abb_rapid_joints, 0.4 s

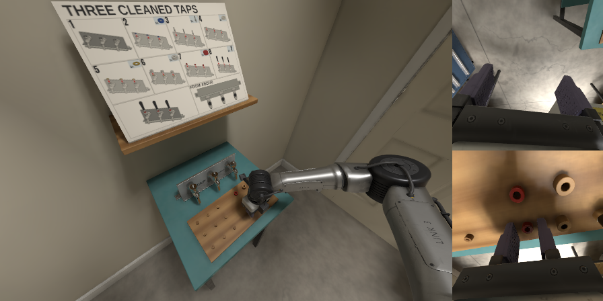R joints 88 48 -107 114 -99 73 -131, 459 -217 831, 0 0 -100, 30 -95 0, 30. L joints -6 123 27 120 128 -89 40, 356 353 1175, 0 0 -100, 0 -100 0, 94. Torso joints 346. Base. Head -19 44. Camera 238 -26 1419, 68 -23 -69, -32 -95 0
T_ROB_R: MoveAbsJ [87.6,47.9,-107.3,113.6,-99.1,73.2,-130.5], vmax, fine, tool0;
T_ROB_R: g_MoveTo 29.9;
T_ROB_L: MoveAbsJ [-6.0,122.6,27.5,120.2,127.6,-89.1,39.8], vmax, fine, tool0;
T_ROB_L: g_MoveTo 94.0;
Set_torso [345.9];
Set_base [0.0,0.0,0.0];
Set_head [-18.8,43.9];

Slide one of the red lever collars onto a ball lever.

T_ROB_R: MoveAbsJ [86.7,47.7,-107.6,113.3,-100.1,72.5,-130.4], vmax, fine, tool0;
Set_base [0.0,0.1,0.0];
